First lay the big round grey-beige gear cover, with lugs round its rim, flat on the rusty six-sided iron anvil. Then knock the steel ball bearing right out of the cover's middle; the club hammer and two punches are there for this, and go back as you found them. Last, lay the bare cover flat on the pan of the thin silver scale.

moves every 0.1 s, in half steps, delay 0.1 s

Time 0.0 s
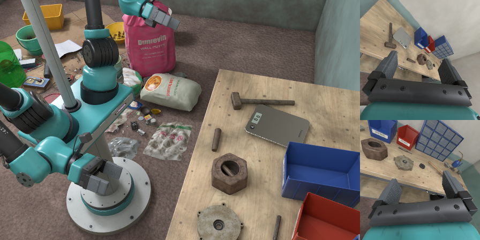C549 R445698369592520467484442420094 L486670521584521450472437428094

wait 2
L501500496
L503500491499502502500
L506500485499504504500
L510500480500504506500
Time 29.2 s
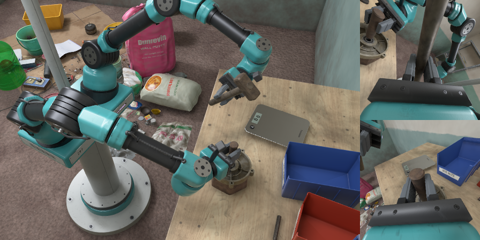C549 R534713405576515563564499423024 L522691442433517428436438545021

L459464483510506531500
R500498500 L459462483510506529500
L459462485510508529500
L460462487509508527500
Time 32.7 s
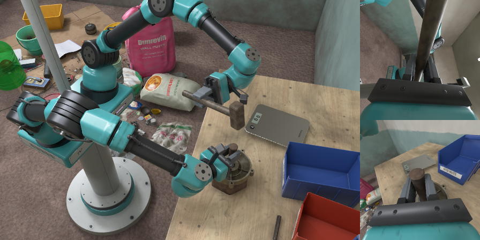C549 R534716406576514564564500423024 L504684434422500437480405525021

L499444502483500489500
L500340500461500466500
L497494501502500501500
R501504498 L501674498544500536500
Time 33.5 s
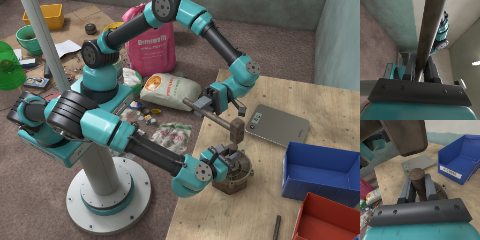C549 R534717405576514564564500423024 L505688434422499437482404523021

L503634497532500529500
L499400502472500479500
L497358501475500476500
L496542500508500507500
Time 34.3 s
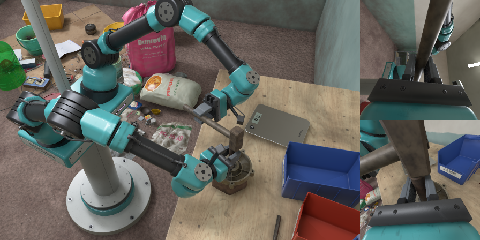C549 R534717405576514564564500423024 L505699433422499437488402516022

L500664500546500536500
L503596499526500522500
L499354502461500468500
L497382501474500478500
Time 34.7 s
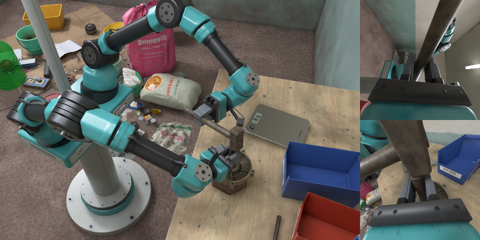C549 R534717405576514563564500423024 L505702434422499437491401512022

L497600501528500523500
L503662497541500534500
R500504500 L499448502481500487500
L499342502465500468500
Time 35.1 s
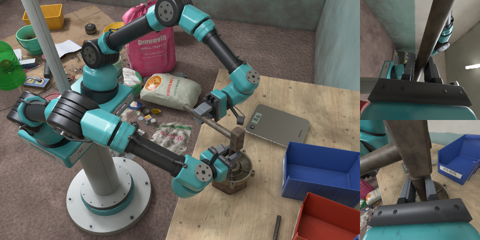C549 R534717405576514564564500423024 L505703434422498437492401512023

L497494503504500501500
L501676498547500539500
L503554499512500513500
L499328502454500462500
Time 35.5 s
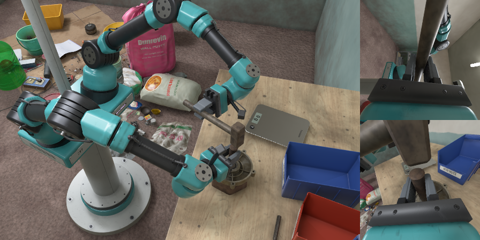C549 R534717405576514564564500423024 L505703434422499437493401510024

R497504501 L499310502454500462500
L497412501477500481500
L503494499
R500504500
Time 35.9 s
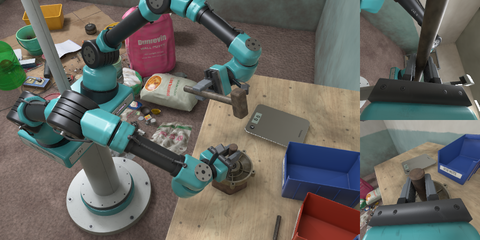C549 R534717405576514564564500423024 L505676434422500437474409532021

hold
L500496500
L497496501493500495500
L492498505491500497500
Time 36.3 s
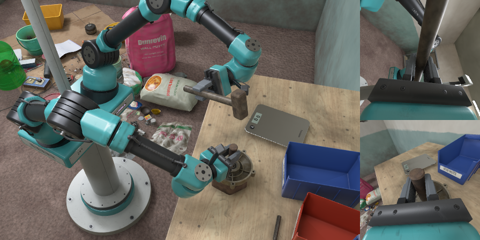C549 R534717405576514564564500423024 L505676434422500437475408531021

L489548507504500508500
L494670504539500534500
L498716499554500544500
L500522500501500503500
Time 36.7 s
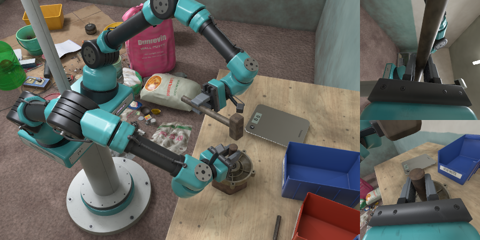C549 R534717405576514564564500423024 L503700435423499437492401512022

L500330500458500463500
L499430502491500490500
R500504500 L498650499543500533500
L503616497529500526500
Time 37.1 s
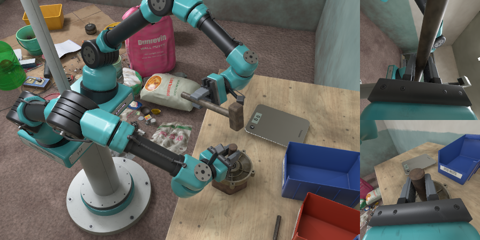C549 R534717405576514564564500423024 L503694435423499437485403520021

L499370502464500472500
L499368502479500477500
L497568501515502512500
L503668497540500536500
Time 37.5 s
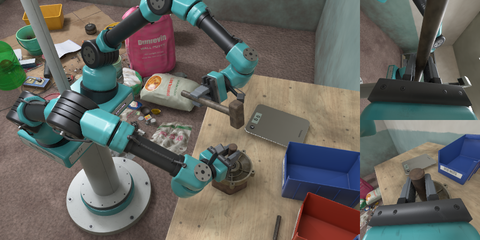C549 R534717406576514564564500423024 L503687435422500437481405523021

L500480500489500496500
L497338501464500465500
R497504501 L497474501501500496500
L501674498546500536500
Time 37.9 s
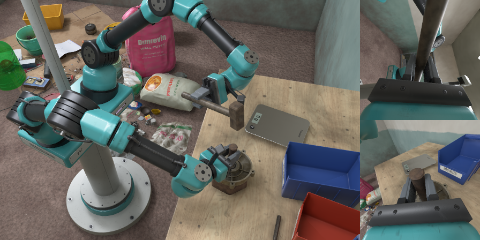C549 R534717406576514564564500423024 L503683435422499437479407528021

R503506499 L503580497519500518500
L499340502457498467500
L499400502479500482500
L497620501533500525500
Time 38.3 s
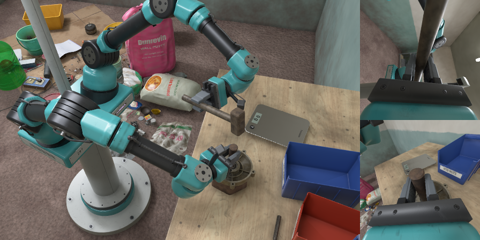C549 R534717405576514564564500423024 L503684435422498437479406528021

L504652495538500531500
L499422502476500485500
L499348502470500472500
L497520501506500502500
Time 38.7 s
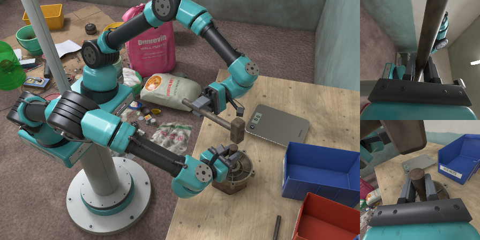C549 R534717406576514564564500423024 L503688435422498437484404522021

L501676496542500537500
L500532500504500508500
L499332502454500462500
R497504501 L499432502489500490500
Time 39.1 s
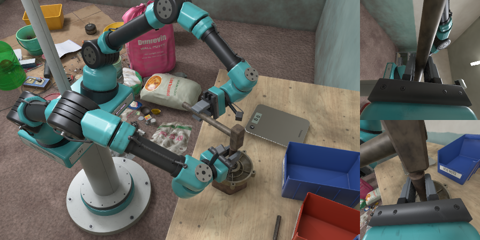C549 R534717405576514564564500423024 L503700435423498437489402517022

L500656500543500533500
L503620497531500526500
L497376501465500474500
R498504499 L497370501469500474500
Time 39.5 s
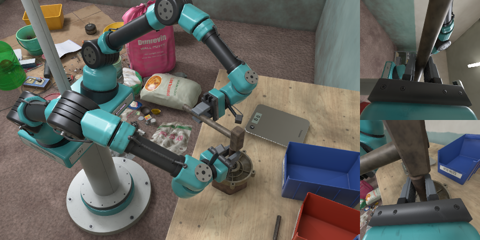C549 R534717406576514564564500423024 L503699435422499437490402514021

L497576501515500512500
L503670497540500536500
L500478500489502494500
R499504502 L499338502463500467500
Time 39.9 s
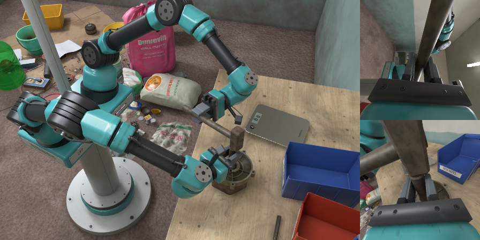C549 R534717405576514564564500423024 L503703435422498437491402515022

L497472501499500497500
R502504501 L503674499546500536500
L503580499520500516500
L499340502457498465500
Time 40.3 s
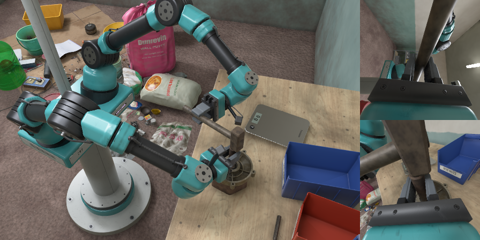C549 R534717405576514564564500423024 L503706435422498437494401510026

L497398501477500481500
L497620501533500527500
L503652497537500533500
L499422502477500483500
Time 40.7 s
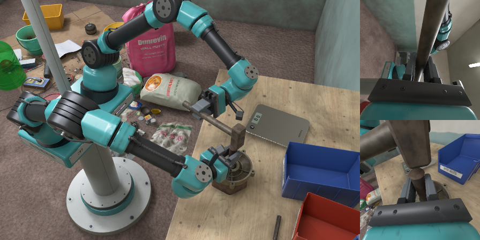C549 R534717405576514564564500423024 L503704435422498437494401511024

R498504499 L499352502472500473500
L497524501505500504500
L503676497544500537500
L500530500505500508500
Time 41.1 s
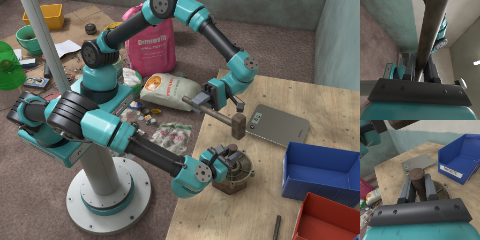C549 R534717405576513564564500423024 L503699435422499437492401511021

L499322502451500459500
L497314503456500463500
L497420501
hold
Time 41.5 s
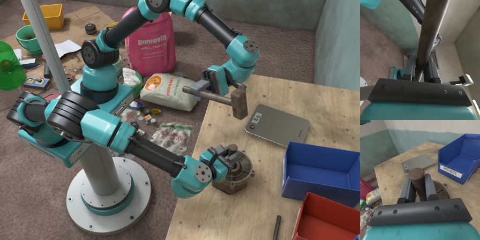C549 R534718405576514564564500423024 L503677435422499437475409532021

hold
L502498501494500498500
L502498501491500495500
L498502499487500489500
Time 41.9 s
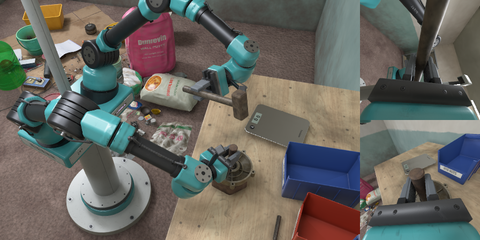C549 R534718405576513564564500423024 L503677435422499437477408531021

R500504500 L492512497482500485500
L491572495499500497500
L495684496536500528500
L499714497551500542500
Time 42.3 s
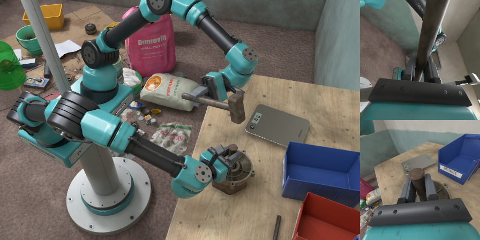C549 R534718405576513564564500423024 L502689434422500437476408530021

L500524500501500503500
L500328500456500463500
L499408502486500486500
L499630502538500529500
